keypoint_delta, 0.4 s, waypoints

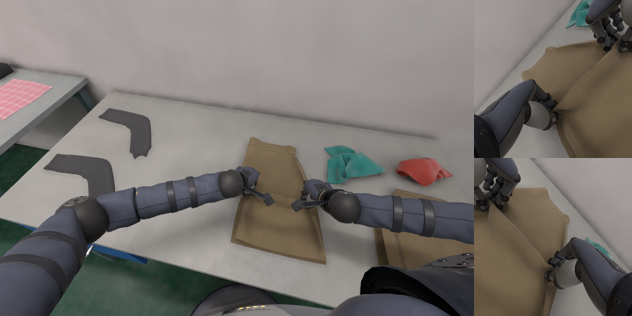R 231 635 313, 0 100 2, -3 -2 100, 3, tips 16 32 125, 22 50 126, 3 50 126, -13 47 122, -28 49 109. L 46 637 356, 2 100 2, -47 3 -88, 1, tips 16 -33 125, 21 -50 125, 3 -49 126, -13 -47 122, -27 -49 110. Base. Head -12 52. Camera 1457, 0 79 62, 100 0 0

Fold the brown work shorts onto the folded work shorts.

R503469501500501504500501495t506547474i496474486m502484491r500500500l500501500 L499468502500500504496501496t506453473i497527485m503515492r500500500l499499500 B500500500 E500500
